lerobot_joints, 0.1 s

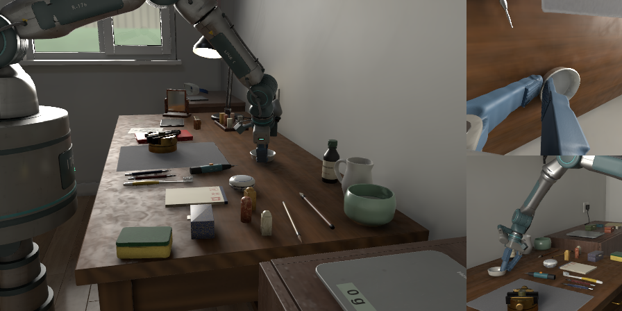R joints -2 65 76 41 37 -11, 723 121 20, 15 40 -91, 31 85 42, 6. Torso joints 210. Camera 361 -1026 373, 22 94 -28, 97 -22 1
{"j1.pos": -2.0, "j2.pos": 64.9, "j3.pos": 75.6, "j4.pos": 41.2, "j5.pos": 36.6, "j6.pos": -11.0, "grip.pos": 6, "t1.pos": 209.5}

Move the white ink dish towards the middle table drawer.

{"j1.pos": -2.0, "j2.pos": 64.8, "j3.pos": 76.0, "j4.pos": 41.9, "j5.pos": 36.0, "j6.pos": -11.9, "grip.pos": 23, "t1.pos": 209.5}
